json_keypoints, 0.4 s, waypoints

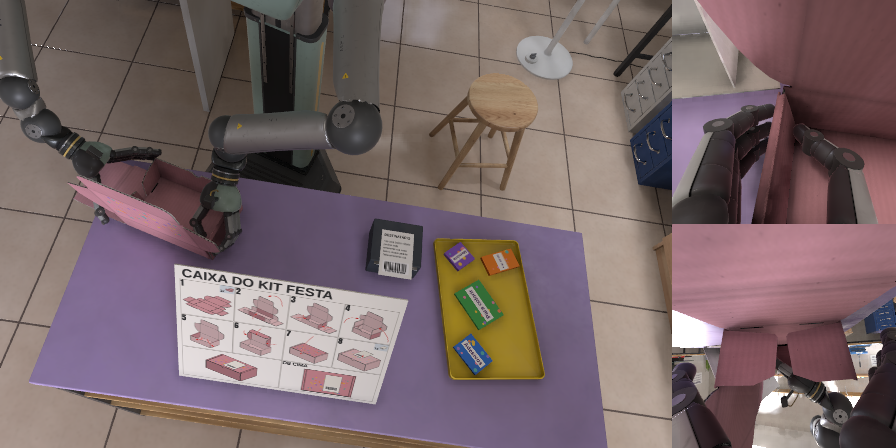R 528 -77 867, -2 84 -54, -100 -3 -1, 126, tips 0 -102 125, 23 101 129, 0 103 128, -23 101 130. L 571 156 867, 75 14 -64, 13 -99 -6, 20, tips 0 19 144, 23 -18 146, 0 -18 147, -23 -18 147. Base. Camera 906 506 1899, -44 -10 -89, -41 91 10
{"right": {"points": [530.5, -177.9, 930.9, 600.9, -74.4, 867.1, 454.9, -78.7, 866.2], "thumb": [0.0, -102.2, 124.8], "index": [23.0, 101.0, 129.4], "middle": [0.0, 102.6, 128.4], "ring": [-23.0, 100.5, 129.8]}, "left": {"points": [481.3, 139.4, 944.4, 574.0, 136.8, 865.7, 568.8, 175.9, 868.2], "thumb": [0.0, 19.4, 144.3], "index": [23.0, -18.1, 146.2], "middle": [0.0, -17.8, 146.8], "ring": [-23.0, -18.1, 147.0]}, "base": [0.0, 0.0, 0.000]}

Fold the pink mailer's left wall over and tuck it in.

{"right": {"points": [531.1, -175.2, 930.7, 601.9, -72.3, 866.5, 455.9, -76.0, 865.6], "thumb": [0.0, -102.9, 124.2], "index": [23.0, 102.5, 128.1], "middle": [0.0, 102.2, 128.4], "ring": [-23.0, 101.6, 129.1]}, "left": {"points": [481.5, 139.3, 944.0, 574.1, 136.7, 865.3, 569.0, 175.6, 867.8], "thumb": [0.0, 19.3, 144.2], "index": [23.0, -18.0, 146.4], "middle": [0.0, -16.9, 146.2], "ring": [-23.0, -17.0, 146.9]}}
